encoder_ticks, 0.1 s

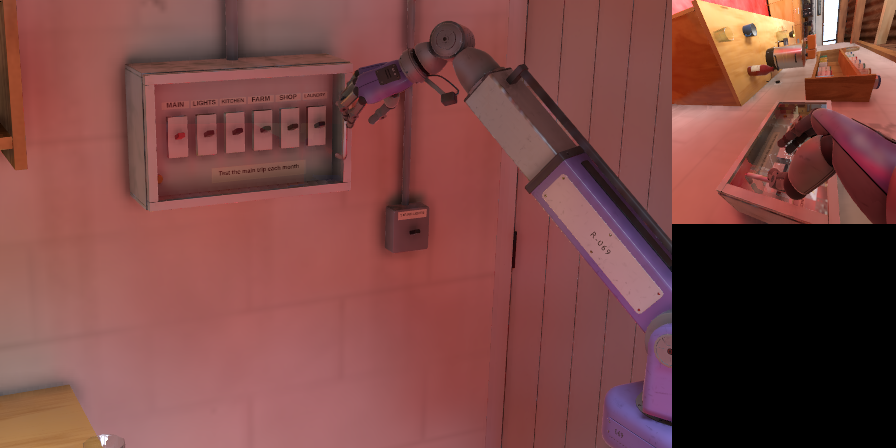R joints 64 131 168 19 -79 -74, 378 -567 1452, 2 -68 -73, 100 0 2, 33, tips 15 24 122, 21 72 123, 4 72 123, -12 72 120, -28 74 108. Torso joints 682. Camera 1283 1285 1864, -40 -87 -29, -91 42 1
2778,3538,168,2261,1154,1211,33,15,24,122,21,72,123,4,72,123,-12,72,120,-28,74,108,682

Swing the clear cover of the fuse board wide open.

2779,3535,169,2254,1157,1200,33,15,23,122,21,72,123,4,71,123,-12,72,120,-28,74,107,682
